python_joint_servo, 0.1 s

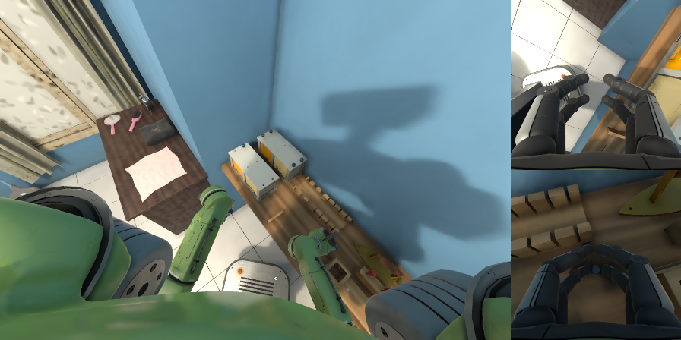R joints -26 -48 32 94 106 94 -23, 311 -282 847, 36 -61 -71, -86 -51 0, 1, tips 18 -10 144, 18 8 144, -18 14 146, -18 -15 146. L joints -11 -61 62 100 26 -109 -150, 333 190 937, 22 12 -97, 94 -27 18, 20, tips 19 18 147, 18 -18 147, -18 -18 147, -18 18 146. Torso joints 819. Base. Camera 99 12 1653, 54 9 -84, 17 -99 0
right.servo_j([-0.455, -0.838, 0.563, 1.646, 1.846, 1.645, -0.406])
right.gripper.move(0.001)
right.move_thumb(0.018, -0.010, 0.144)
right.move_index(0.018, 0.008, 0.144)
right.move_middle(-0.018, 0.014, 0.146)
right.move_ring(-0.018, -0.015, 0.146)
left.servo_j([-0.192, -1.057, 1.086, 1.742, 0.450, -1.911, -2.614])
left.gripper.move(0.020)
left.move_thumb(0.019, 0.018, 0.147)
left.move_index(0.018, -0.018, 0.147)
left.move_middle(-0.018, -0.018, 0.147)
left.move_ring(-0.018, 0.018, 0.146)
torso.move(0.819)
base.move(0.000, 0.000, 0.000)

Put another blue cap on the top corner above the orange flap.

right.gripper.move(0.013)
right.move_thumb(0.018, -0.015, 0.147)
right.move_index(0.018, 0.014, 0.147)
right.move_middle(-0.018, 0.014, 0.147)
right.move_ring(-0.018, -0.014, 0.146)
left.gripper.move(0.021)
left.move_index(0.018, -0.019, 0.146)
